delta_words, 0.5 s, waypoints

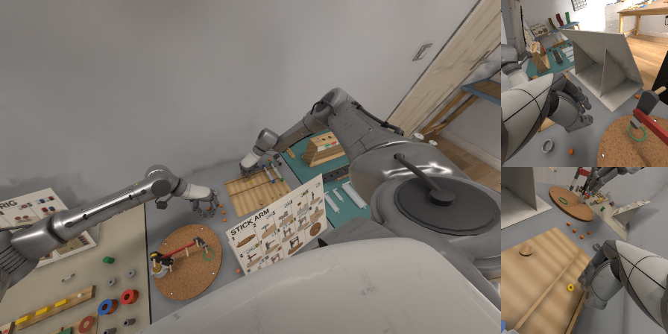R -4 735 509, 0 100 0, -85 0 -53, 0, tips 23 48 87, 19 52 135, 6 47 81, -11 43 71. L -168 636 258, 9 95 -30, -96 0 -28, 10, tips 16 -37 134, 25 -64 135, 7 -64 135, -11 -65 131. Base. Head -24 52. Camera 798, 0 79 61, 100 0 0

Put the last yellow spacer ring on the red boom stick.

R open 46t487451549i497554502m500499501r500500500 L right 0 open 1t500500500i500500500m500500500r500500500
